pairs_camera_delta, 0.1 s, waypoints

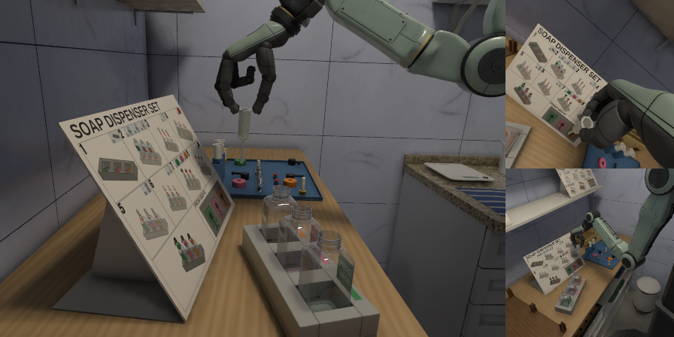R -15 -128 723, -4 96 29, -100 -5 1, 25, tips 20 33 148, 30 77 150, 8 78 150, -14 49 74. Base. Camera 341, 4 -96 -28

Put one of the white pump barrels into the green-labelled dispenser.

position x=+18 y=+10 z=-47 rotation rx=-0.6 ry=+2.6 rz=+0.6 grip=-15 thumb thumb_x=+0 thumb_y=+4 thumb_z=-1 index index_x=+1 index_y=-2 index_z=-1 middle middle_x=+0 middle_y=-2 middle_z=-1 ring ring_x=+0 ring_y=-1 ring_z=+1 | base forward=+0 left=+0 turn_left=+0.1
